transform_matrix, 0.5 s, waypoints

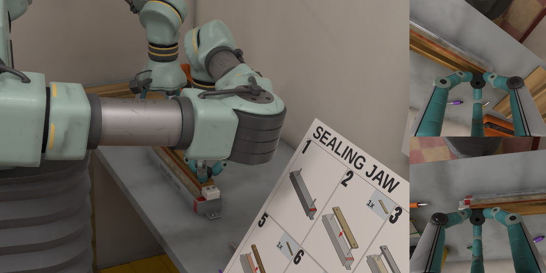R 431 87 77, 0 0 -100, 40 92 0, 24, tips 0 -20 146, 17 10 146, -17 9 146. L 391 282 79, 0 0 -100, -95 30 0, 24, tips 0 20 146, 17 -9 146, -18 -11 146. Base. Camera 132 -972 688, 24 86 -44, 97 -25 4
right matrix: -0.915 0.403 -0.002 0.431 0.403 0.915 0.002 0.087 0.002 0.001 -1.000 0.077; gripper: 0.024; thumb: 0.000 -0.020 0.146; index: 0.017 0.010 0.146; middle: -0.017 0.009 0.146
left matrix: -0.297 -0.955 0.003 0.391 -0.955 0.297 -0.003 0.282 0.002 -0.004 -1.000 0.079; gripper: 0.024; thumb: 0.000 0.020 0.146; index: 0.017 -0.009 0.146; middle: -0.018 -0.011 0.146
base: 0.000 0.000 0.000

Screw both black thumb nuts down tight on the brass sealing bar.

right matrix: -0.661 -0.751 0.000 0.431 -0.751 0.661 0.001 0.087 -0.001 0.001 -1.000 0.081; gripper: 0.034; thumb: 0.000 -0.025 0.147; index: 0.022 0.012 0.146; middle: -0.021 0.012 0.146
left matrix: 0.813 -0.583 0.002 0.390 -0.583 -0.813 0.000 0.282 0.002 -0.001 -1.000 0.082; gripper: 0.036; thumb: 0.000 0.025 0.146; index: 0.022 -0.014 0.146; middle: -0.023 -0.012 0.146
